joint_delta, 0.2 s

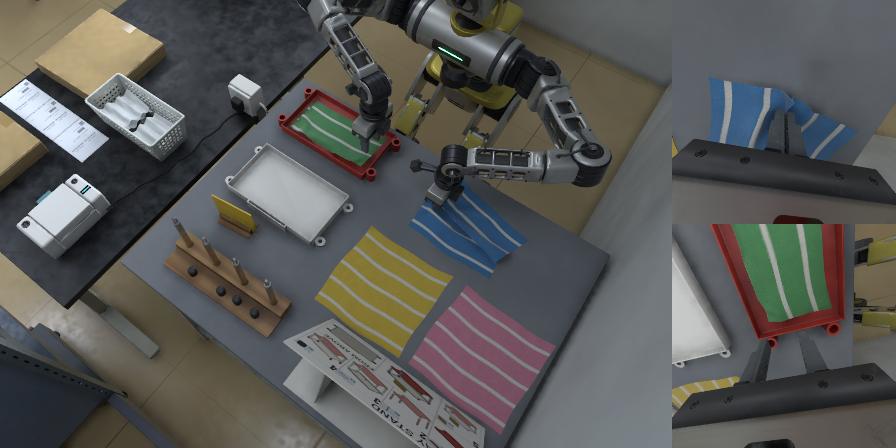R joints 123 18 -112 98 -59 77 -20, 406 -37 103, 0 0 -100, -100 -1 0, 40. L joints 105 50 -106 114 98 -82 -28, 401 194 17, -1 0 -100, -100 -1 1, 2. Torso joints 238. Base. Camera 1097 405 1236, -35 -29 -89, -62 78 -1

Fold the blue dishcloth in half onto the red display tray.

L500500500500500500500538 B500500500
